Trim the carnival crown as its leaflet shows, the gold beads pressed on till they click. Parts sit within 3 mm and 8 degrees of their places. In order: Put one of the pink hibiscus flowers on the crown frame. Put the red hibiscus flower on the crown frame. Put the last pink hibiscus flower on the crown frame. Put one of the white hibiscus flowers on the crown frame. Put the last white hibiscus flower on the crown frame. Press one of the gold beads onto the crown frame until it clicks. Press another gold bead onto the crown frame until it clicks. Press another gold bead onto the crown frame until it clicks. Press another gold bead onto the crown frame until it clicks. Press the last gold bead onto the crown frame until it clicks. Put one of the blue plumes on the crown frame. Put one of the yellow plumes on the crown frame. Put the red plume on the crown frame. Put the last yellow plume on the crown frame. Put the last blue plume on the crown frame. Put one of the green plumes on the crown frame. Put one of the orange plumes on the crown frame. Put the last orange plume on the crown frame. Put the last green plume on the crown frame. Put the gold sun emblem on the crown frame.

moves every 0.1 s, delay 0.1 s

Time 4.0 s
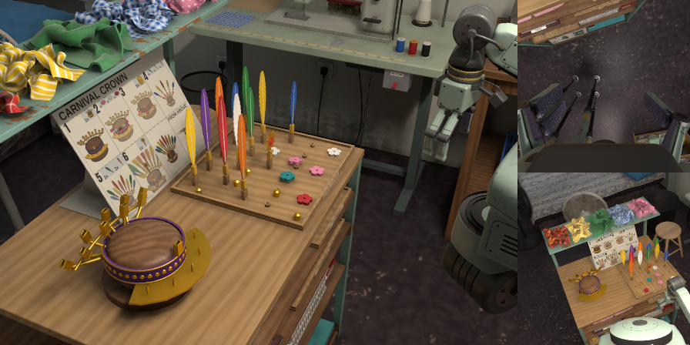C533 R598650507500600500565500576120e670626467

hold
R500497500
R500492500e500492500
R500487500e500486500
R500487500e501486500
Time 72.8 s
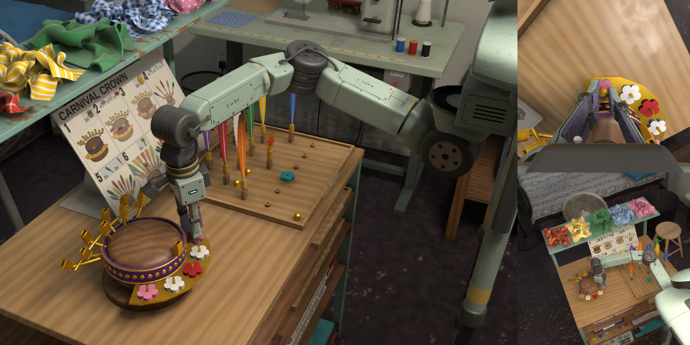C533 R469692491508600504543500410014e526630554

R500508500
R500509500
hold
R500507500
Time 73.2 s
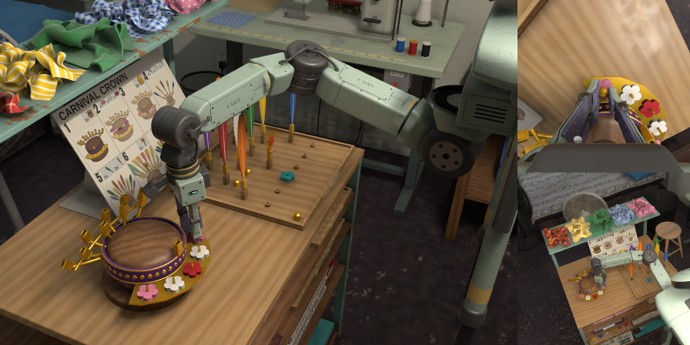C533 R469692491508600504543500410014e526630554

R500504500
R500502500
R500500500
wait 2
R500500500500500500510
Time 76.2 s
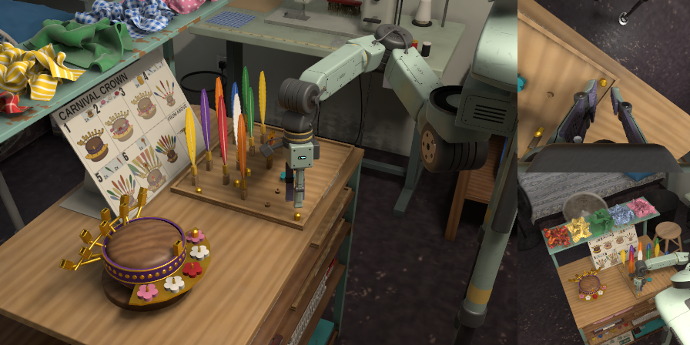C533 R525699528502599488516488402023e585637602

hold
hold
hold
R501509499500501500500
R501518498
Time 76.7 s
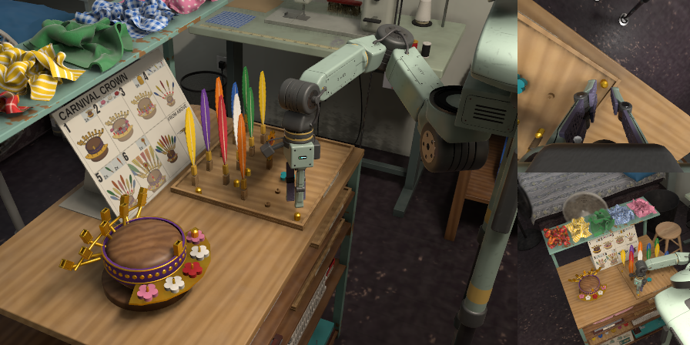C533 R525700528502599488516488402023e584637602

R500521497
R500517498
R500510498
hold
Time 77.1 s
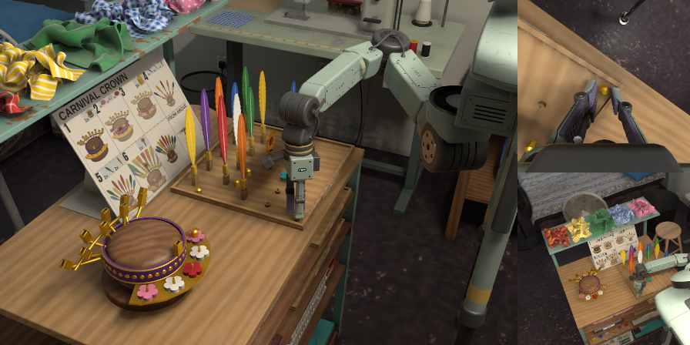C533 R525707527502599488515488402023e583640603

hold
hold
R500500501500501500477
hold
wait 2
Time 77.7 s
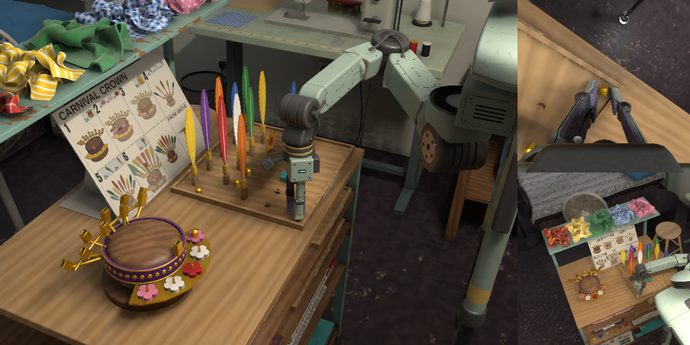C533 R525707527502599488514488402015e583640603

hold
hold
hold
hold
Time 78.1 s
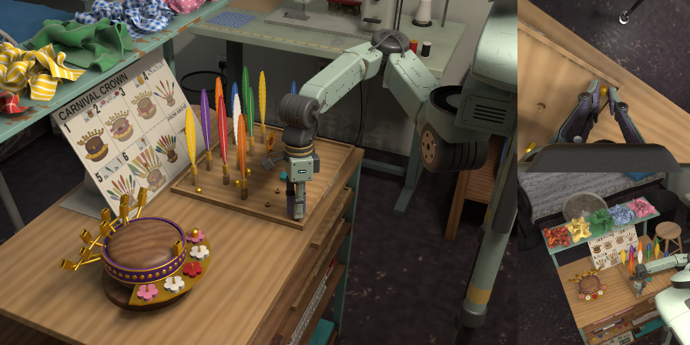C533 R525707527502599488514488402014e583640603

R500495499
R500487499
R495478495
R487472489500501500500
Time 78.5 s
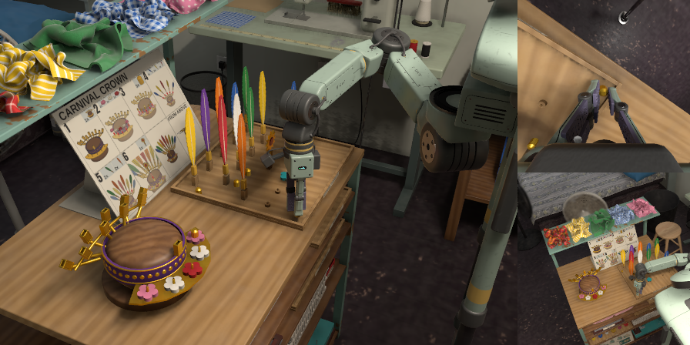C533 R525702526502599488514488402014e583638602

R478469480500502500500
R471470474501502500500
R466474469501503500500
R462477466501504500500
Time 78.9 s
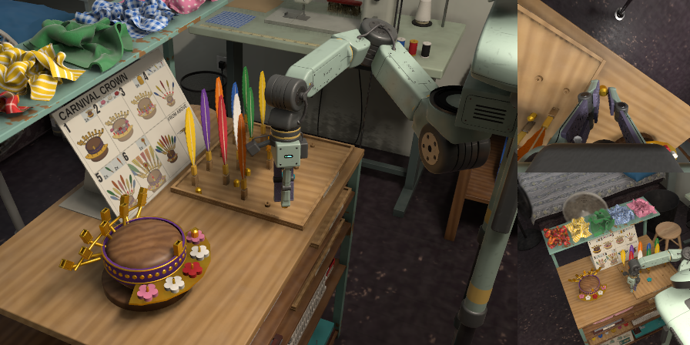C533 R513690516502599489511489401014e567629595

R461481465501505500500
R460484465501506501500e457489467
R460487465501506501500e459495467
R460487465501506501500e458506466
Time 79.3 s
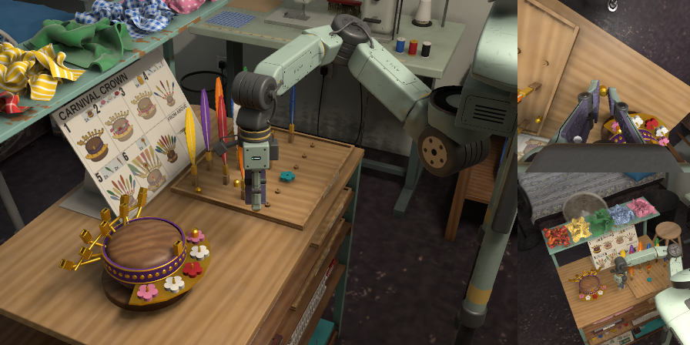C533 R497683502502600491503491400014e549625581

R459489464502506501500e458508462
R459494464502506502500
R461501466501506502500
R466510470501505501500
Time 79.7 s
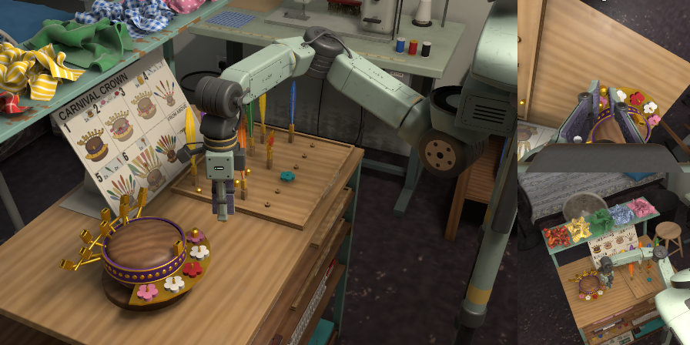C533 R480680486500600493495493400014e533626564

R474517478501503501500
R484519487500502501500
R493515495
R497508499
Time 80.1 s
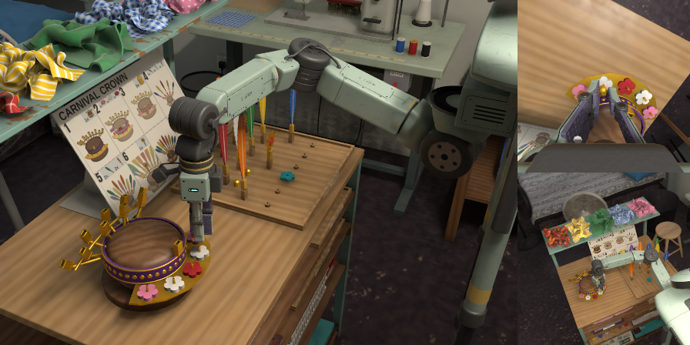C533 R473686480500600494492494401014e527629556

hold
hold
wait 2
R500502500498500501500
R499504500495500501500
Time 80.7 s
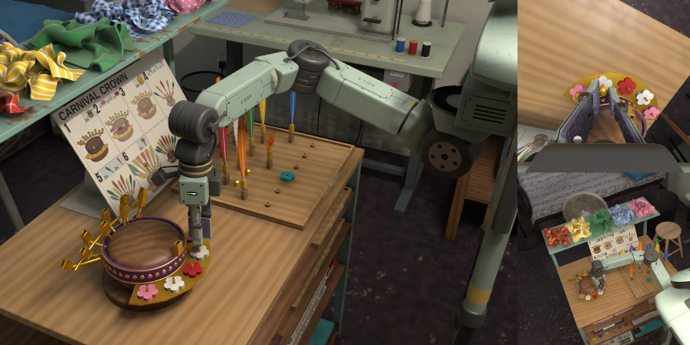C533 R473687480499600493492493401014e527630556

R499505501493500501500
R500505500
R500505500
R500505499
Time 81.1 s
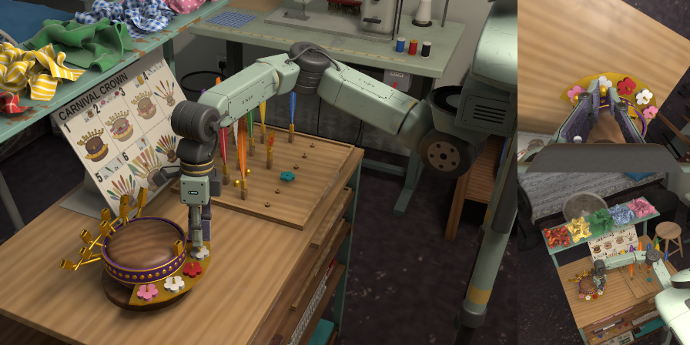C533 R472689480498599487492486401014e528633560

R500506500
R500506500
R500505500
R500505500
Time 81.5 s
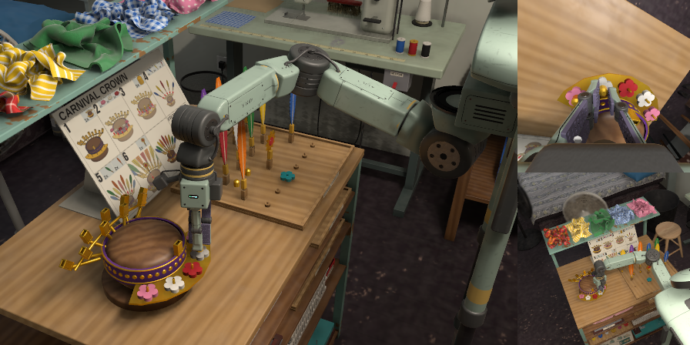C533 R472691480498599487492487401014e528634560

R500505500
R500507500
R500508500500500500500
hold
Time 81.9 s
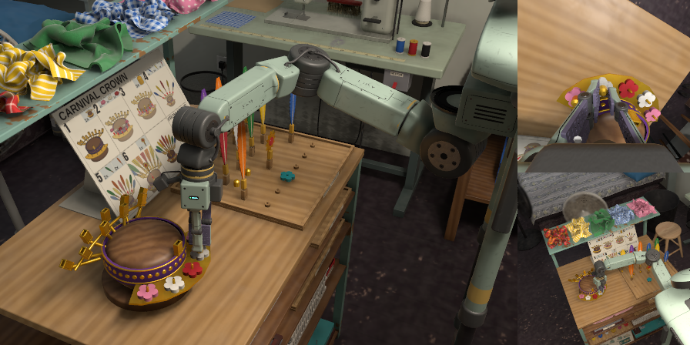C533 R472691480498599486492486401014e528634560

hold
R500504500
R500502500
R500500500
hold
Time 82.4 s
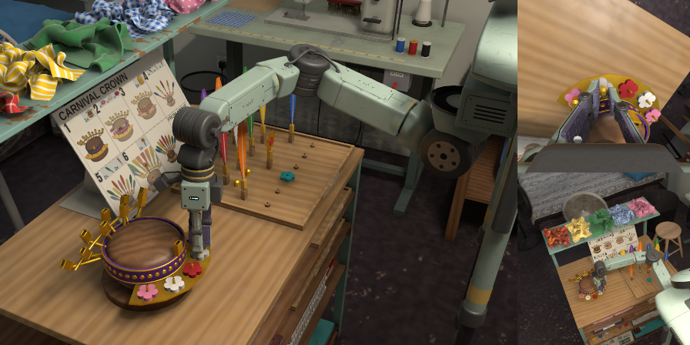C533 R472691480498599486492486401014e528634560

hold
R500499500500500500510
R500499500500500500509
R500500500
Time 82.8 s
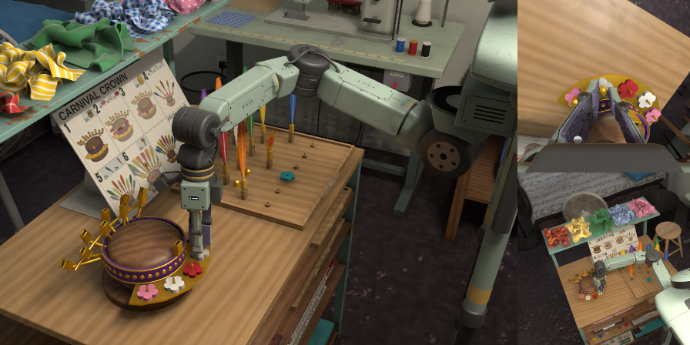C533 R472691480498599487492486401022e528634560

hold
R500499500
R500491501
R501483503500498501500
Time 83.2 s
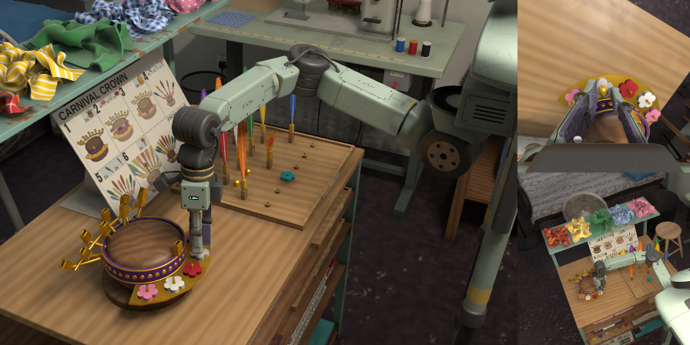C533 R472690480498599487492486401023e528633560

R505478509501492502500
R510477517502485502500
R517480529504476504500
R523484539505468505500
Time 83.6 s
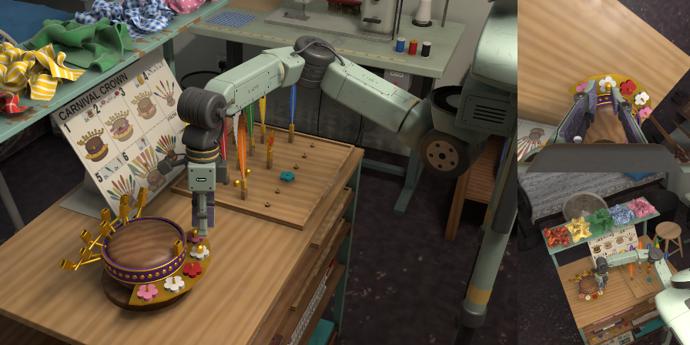C533 R476681487496599489512489401023e533629565

R527489545505462505500
R527494546506461505500
R527499547507461504500
R527503547507461503500
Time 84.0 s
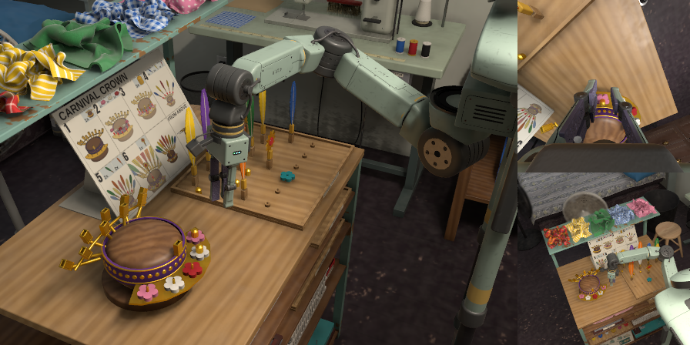C533 R487678506493600494563500422023e546630580

R527509546507461502500e533518532
R528513548508460502500
R527515547509461502500
R527516547509462501500
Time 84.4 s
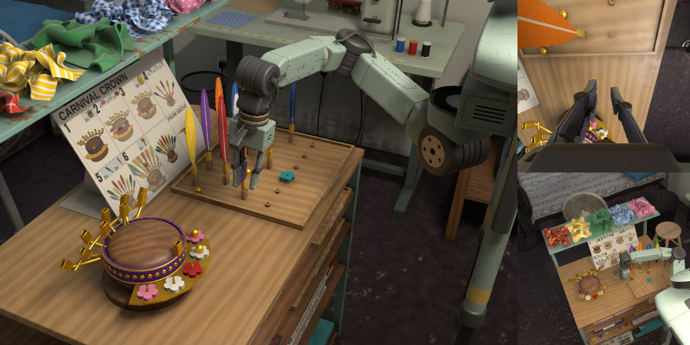C533 R498682525490599500594510468023e561637594

R526516548509462500500
R523516549509461499500
R518516550510461498500
R511518551510461497500
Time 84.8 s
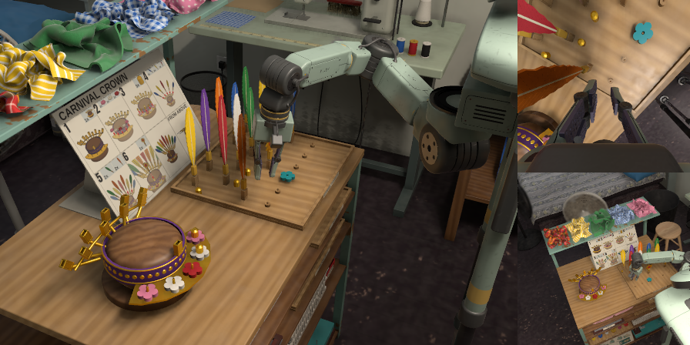C533 R508689545488599507597510524023e580645602

R499518549510461496500
R488518545510462495500
R478516539510465494500
R473513531509470493500
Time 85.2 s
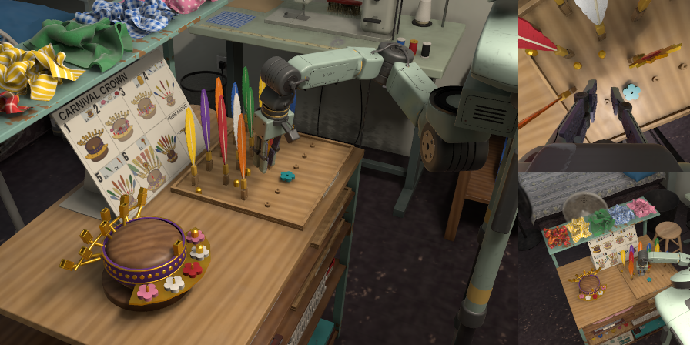C533 R505696564489598514571498570023e586649604

R475509522507477494500
R481506514505484496500
R490503506503492498500
hold
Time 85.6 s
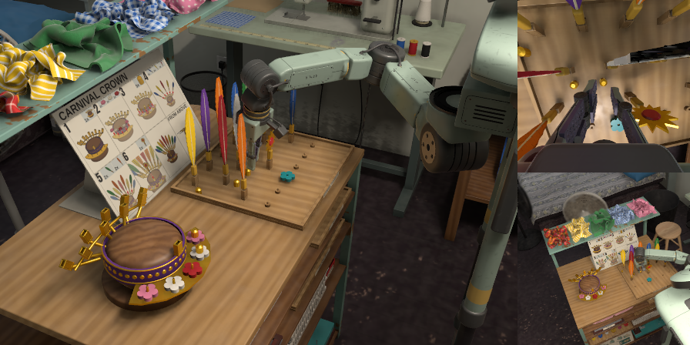C533 R497699571492598518552488585023e581648603

R499500500
hold
hold
R499509501
R498517503501499501500e500513501
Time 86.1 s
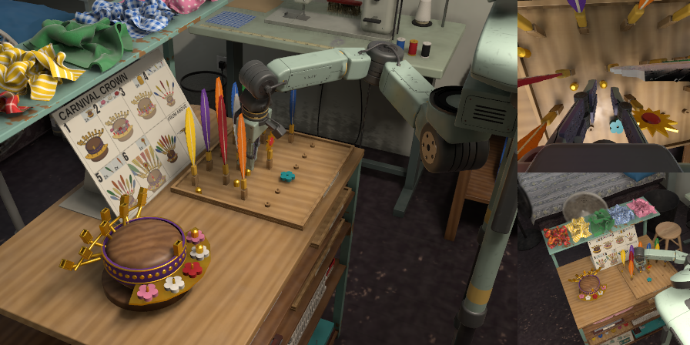C533 R497699571492598519552488585023e581648603

R498521503e500515501
R498517503e500508500
R499510502e500505500
Re500503500
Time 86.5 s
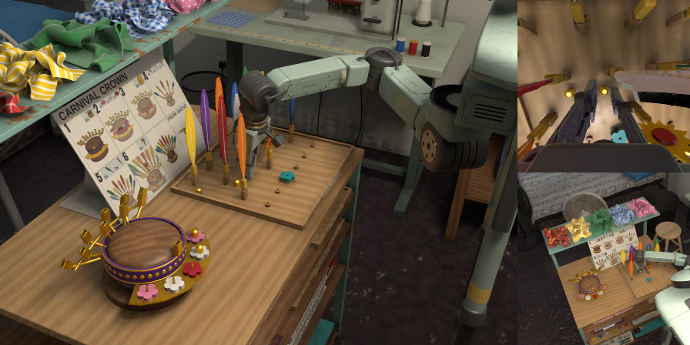C533 R496707572491598520551488585023e581652603

hold
hold
R500500500500500500477
hold
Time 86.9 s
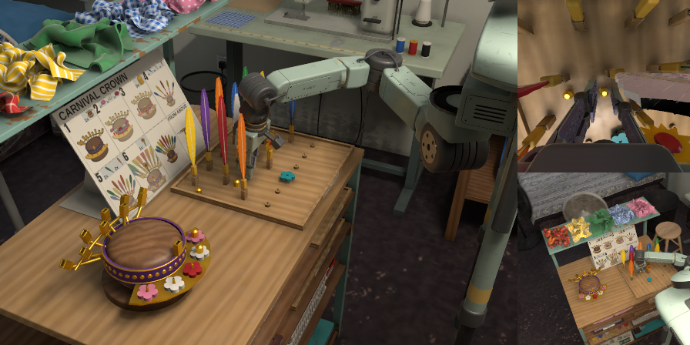C533 R496707572491598520551488585023e581653603

hold
hold
hold
hold
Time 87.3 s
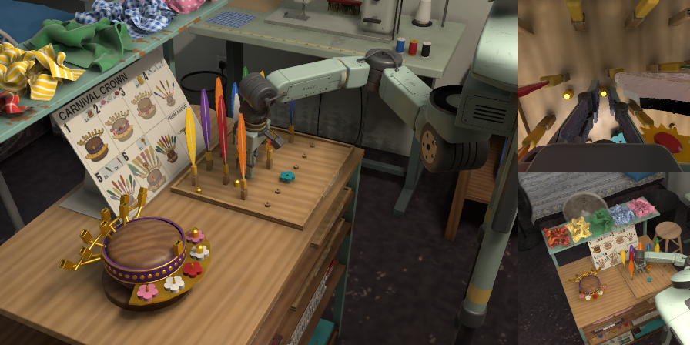C533 R496707572491598520551488585014e581653603

hold
hold
R500499500
R500492499
R502483498
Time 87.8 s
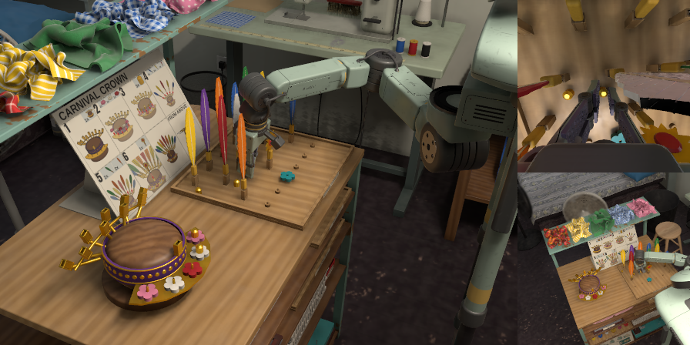C533 R496707572491598520551488585014e581652603

R508475494499499500500
R514473489498499501500
R520473478497498502500
R524476469496497502500
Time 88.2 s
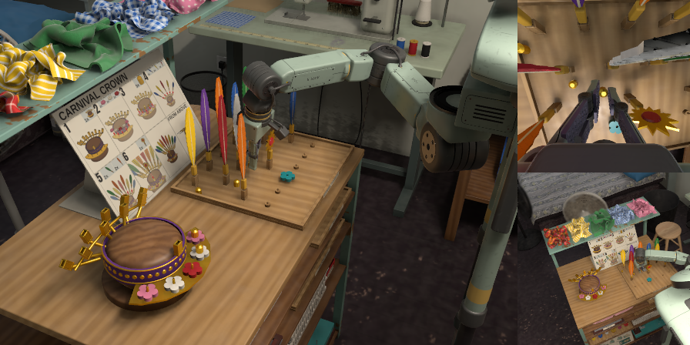C533 R500697569489598518550490586014e584647604

R521481460496497502500
R515485452496497501500e492483496
R504489447e476473490
R496491445498499499500e464473485
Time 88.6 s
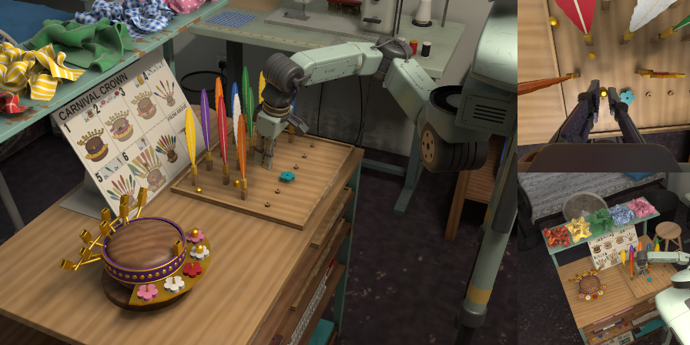C533 R507689552486598513546495588014e581640602

R491492445e455483481
R489492445499499499500e453488479
R490491445e453486474
R491490445500499499500
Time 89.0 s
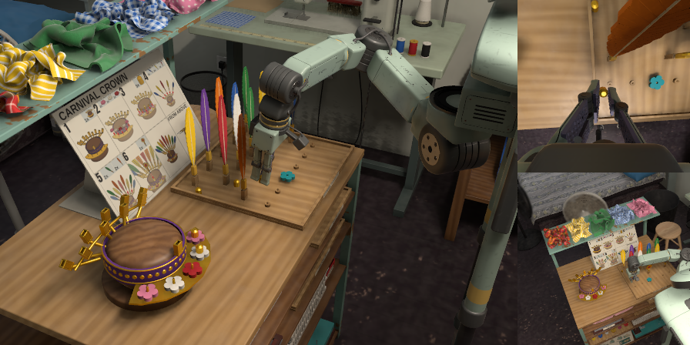C533 R504686529487598512546496589014e562633593

R493489446
R494488446499499500500
R494487445499499500500
R494488447500499500500
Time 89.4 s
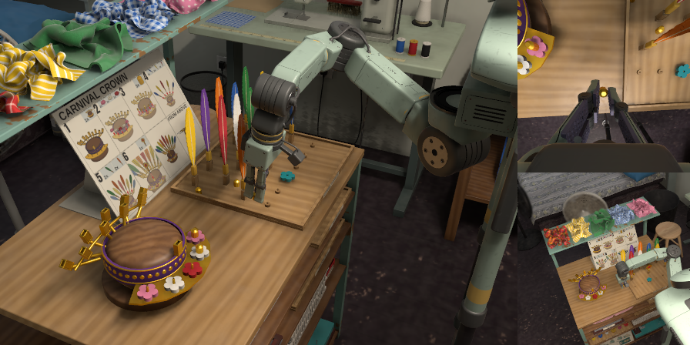C533 R501681506488599512545495589014e545626578

R491489447500499500500
R487491447
R480496450500498500500
R473501453500498501500
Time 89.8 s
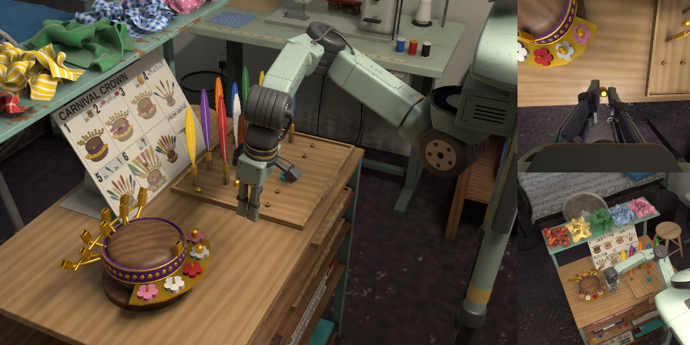C533 R497677484488599512544494590014e532622559

R463508461
R458514471
R456519480500499501500
R461520488
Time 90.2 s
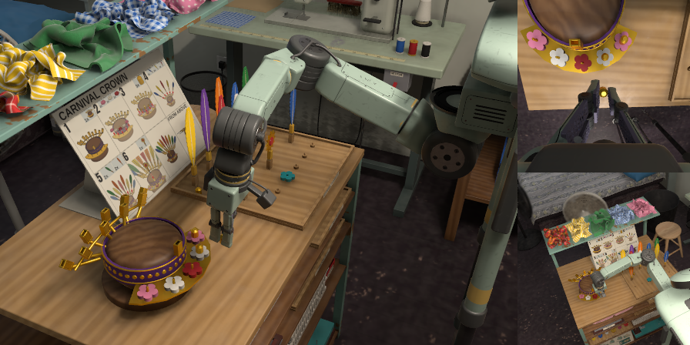C533 R482680469488599513542494590013e523626543

R471517494
R481513498
R490508501
hold
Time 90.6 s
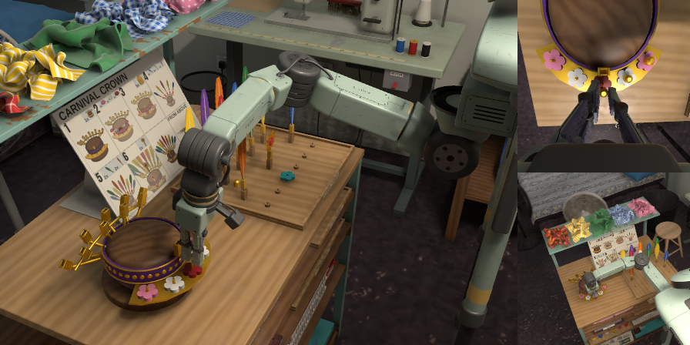C533 R471687466487598513542494591013e520630538

R499501501
hold
hold
R500501500502500500500
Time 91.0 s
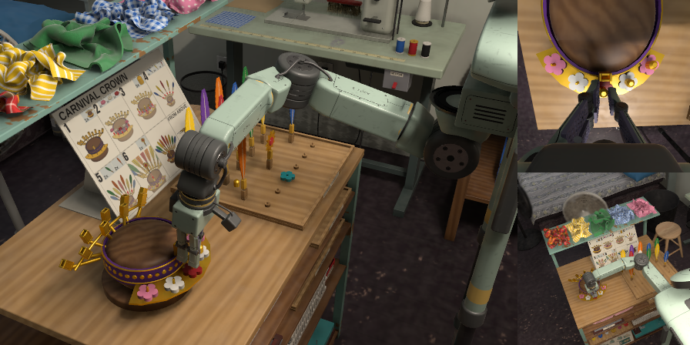C533 R470687466487598512542494591013e520630539

R500503501505500499500
R499505501505500499500
R499505501
R500505500
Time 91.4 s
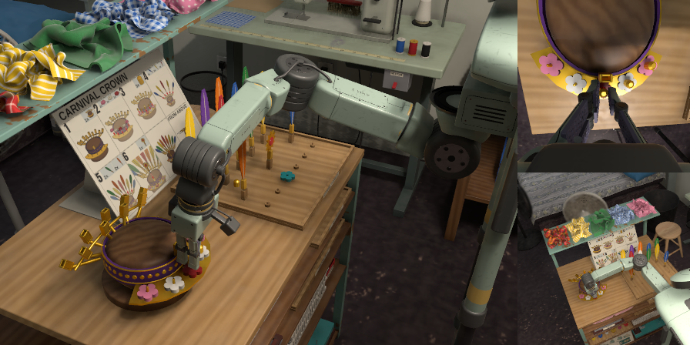C533 R470689466488598518541489590014e520630536

R500505500
R500506500
R499506500
R499506501
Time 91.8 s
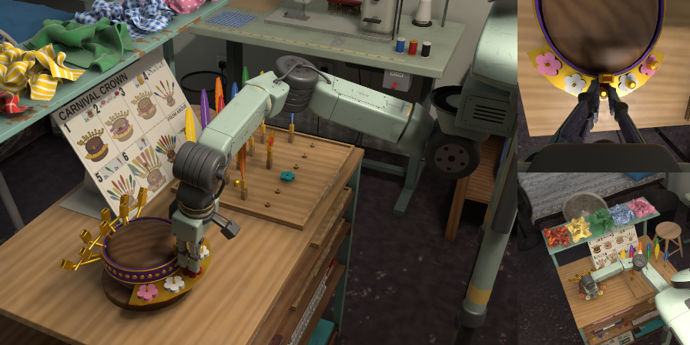C533 R470691466488598518542489590014e519631536

R499506500
R499505500
R499508500
hold
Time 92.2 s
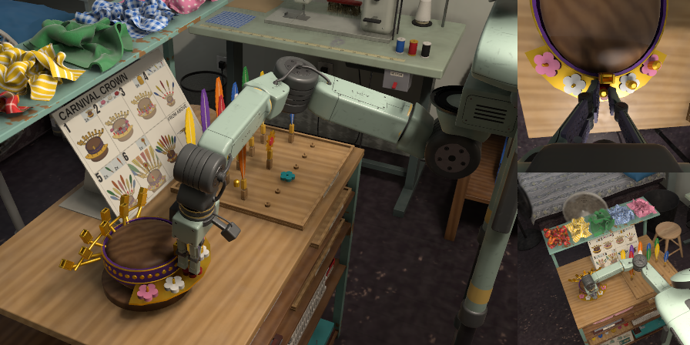C533 R470692466488598518542489590014e519631536

R499509501
R499506501
R499504500
R499502500
R499500500
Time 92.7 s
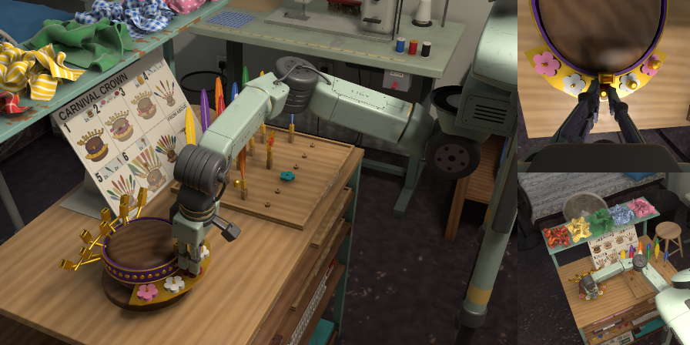C533 R470692466488598518542489590014e519631536

hold
hold
R499500500500500500510
hold
hold
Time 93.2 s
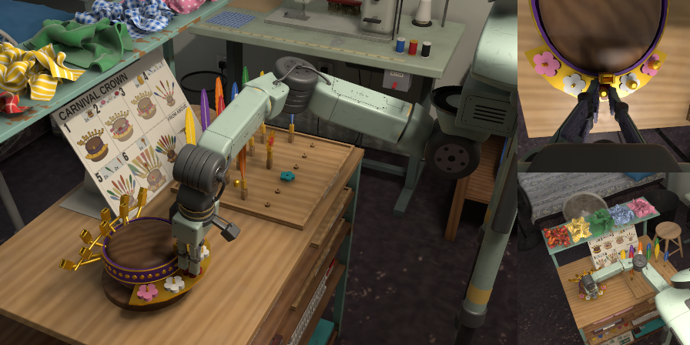C533 R470692466488598518542489590020e519632536

hold
R500497500
R501491501
R502486502
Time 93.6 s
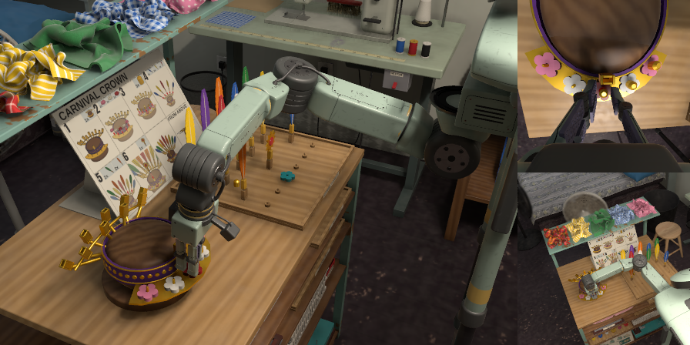C533 R470690466488598518542489590024e519631536

R506483504500499500500
R511483508499498500500
R519483517499497500500
R524486527498496500500
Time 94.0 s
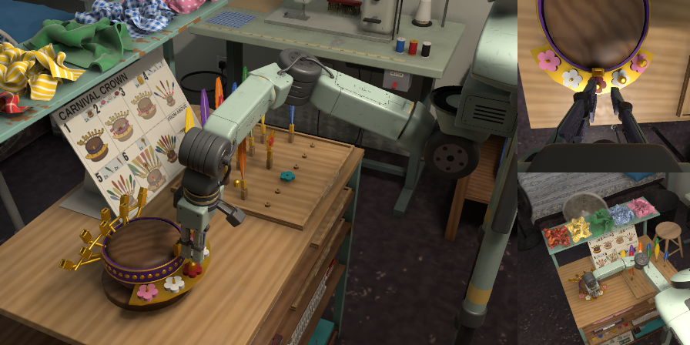C533 R475683470488598516539490591024e522627541

R526491537497495500500
R526498545497495499500
R525504550497495499500
R523509551497495499500
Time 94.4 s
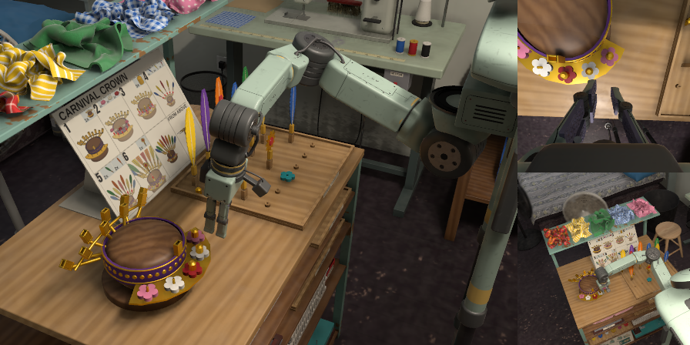C533 R485682487486598511533494594024e532626562

R521512552497495500500
R520514552498495500500
R520514550498495500500e539520544
R521515551498495500500e544521542
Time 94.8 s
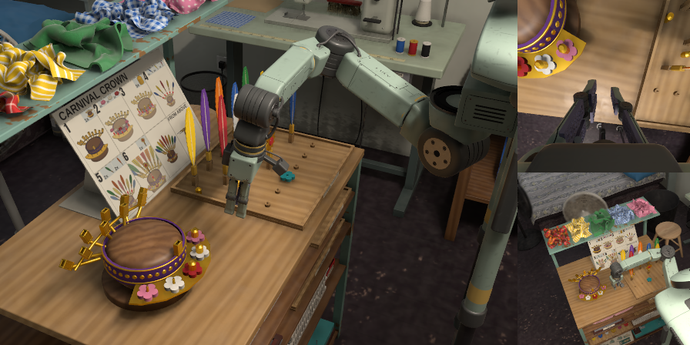C533 R494687509485599506525498597024e548632583

R520514551498495501500
R520513551497495501500
R519511550496494502500
R518512553496494503500
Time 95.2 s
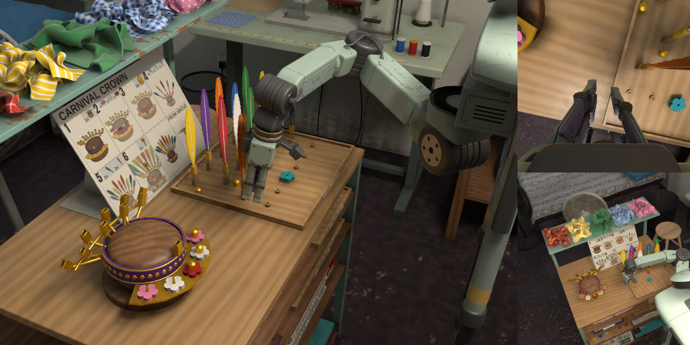C533 R502692530482598500518503598024e571641599

R513511552496494504500
R508511553496493504500
R498510549496493504500
R487510543497494503500
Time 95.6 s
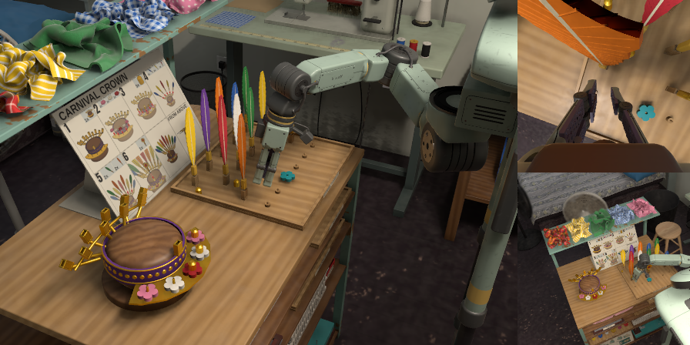C533 R505697551476597492508510599024e594652606

R476507532498496502500
R471505521499497502500
R473502511
R479501505501499501500
